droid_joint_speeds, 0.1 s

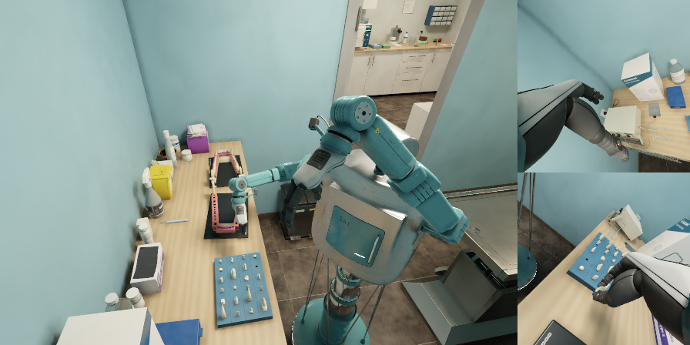R joints -29 45 38 112 84 -80 -56, 274 -442 123, 0 0 -100, 68 74 0, 0, tips 15 36 125, 16 59 126, 6 44 67. L joints 139 -15 -66 19 70 -102 33, 485 -5 693, 8 0 -100, -100 0 -8, 96, tips 15 12 123, 21 -106 124, 4 -106 125. Torso joints 488. Base. Camera 873 234 1108, -59 -56 -58, -69 73 -1

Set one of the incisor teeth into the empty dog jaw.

[-0.02, 0.13, 0.37, -0.73, 0.21, -0.20, -0.55, 1.00, 0.000, 0.000, 0.000, 0.000, 0.000, 0.000, 0.000, 0.000, 0.000, -0.01, 0.03, 0.00, 0.08, 0.00, -0.02, 0.04, 0.00, 0.000, 0.000, 0.000, 0.000, 0.000, 0.000, 0.000, 0.000, 0.000, 0.000, 0.000, 0.000, 0.00]
